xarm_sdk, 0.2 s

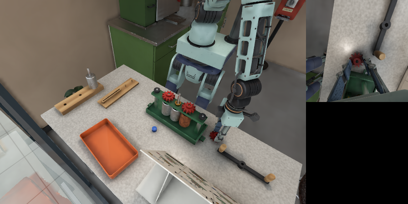R 362 298 35, 0 0 -100, 89 46 0, 42. Base. Camera 857 280 671, -55 -38 -75, -60 80 2
arm.set_servo_cartesian([361.8, 298.4, 35.2, 179.7, 0.0, 117.4])
arm.set_gripper_position(259)
base.move(0.0, 0.0, 0.0)

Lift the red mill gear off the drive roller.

arm.set_servo_cartesian([361.8, 297.6, 63.4, 179.7, 0.0, 116.9])
